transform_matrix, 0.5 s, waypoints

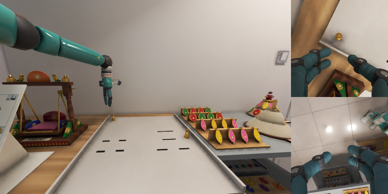R 363 -407 328, 1 1 -100, -65 76 0, 29, tips 0 -24 145, 12 23 146, -12 23 147. L 410 625 135, 0 0 -100, -24 -97 0, 30, tips 0 24 145, 12 -23 146, -12 -24 146. Base. Head 46 11. Camera 173 67 286, 68 70 -20, 72 -70 0
right matrix: -0.762 -0.648 0.012 0.363 -0.648 0.762 0.012 -0.407 -0.017 0.001 -1.000 0.328; gripper: 0.029; thumb: 0.000 -0.024 0.145; index: 0.012 0.023 0.146; middle: -0.012 0.023 0.147
left matrix: 0.971 -0.238 0.005 0.410 -0.238 -0.971 -0.004 0.625 0.005 0.003 -1.000 0.135; gripper: 0.030; thumb: 0.000 0.024 0.145; index: 0.012 -0.023 0.146; middle: -0.012 -0.024 0.146
base: 0.000 0.000 0.000
head: 0.799 0.200

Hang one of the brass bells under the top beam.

right matrix: -0.762 -0.648 0.012 0.363 -0.648 0.762 0.012 -0.407 -0.017 0.001 -1.000 0.327; gripper: 0.030; thumb: 0.000 -0.024 0.146
left matrix: 0.971 -0.238 -0.002 0.429 -0.238 -0.971 0.002 0.621 -0.002 -0.001 -1.000 0.076
head: 0.796 0.200
